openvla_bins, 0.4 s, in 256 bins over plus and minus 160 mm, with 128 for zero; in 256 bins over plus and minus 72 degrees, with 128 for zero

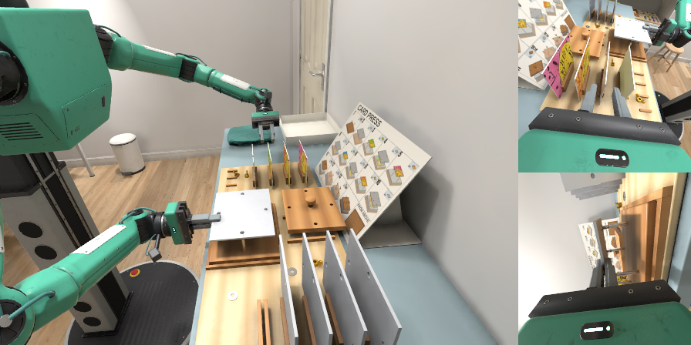R -113 127 715, 100 -8 0, 7 86 51, 4. L 33 -131 1048, 7 87 -48, -100 8 0, 30. Base. Camera 1360, -7 -86 -51

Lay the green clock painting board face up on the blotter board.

129 139 134 128 128 128 0 130 145 117 128 128 128 70 128 128 128
